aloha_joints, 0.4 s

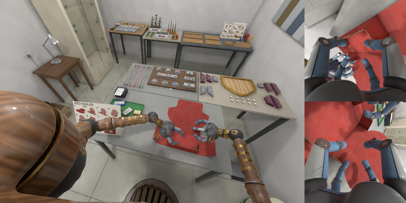R joints 66 29 -82 78 79 -66 -25, 669 -153 120, 21 76 -62, 87 14 46, 79, tips 0 -49 179, 49 0 179, 0 50 179, -48 4 178. L joints 61 44 -114 95 76 -44 -43, 546 -7 111, 5 -71 -71, -25 68 -69, 81, tips 0 50 179, 50 0 179, 0 -50 179, -50 0 179. Torso joints 610. Base. Camera 105 27 1030, 60 23 -76, 36 -93 0
[1.057, 0.763, -1.991, 1.657, 1.333, -0.770, -0.747, 0.41, 0.000, 0.050, 0.179, 0.050, 0.000, 0.179, 0.000, -0.050, 0.179, -0.050, 0.000, 0.179, 1.154, 0.498, -1.422, 1.368, 1.377, -1.146, -0.428, 0.41, 0.000, -0.049, 0.179, 0.049, 0.000, 0.179, 0.000, 0.050, 0.179, -0.048, 0.004, 0.178, 0.610, 0.000, 0.000, 0.000]

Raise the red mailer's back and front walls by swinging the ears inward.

[1.072, 0.746, -1.998, 1.636, 1.368, -0.755, -0.798, 0.48, 0.000, 0.064, 0.181, 0.050, 0.000, 0.179, 0.000, -0.050, 0.179, -0.050, 0.000, 0.179, 1.144, 0.534, -1.430, 1.332, 1.450, -1.275, -0.582, 0.41, 0.000, -0.049, 0.179, 0.050, 0.000, 0.178, 0.000, 0.050, 0.179, -0.052, -0.004, 0.179, 0.609, 0.000, 0.000, 0.000]
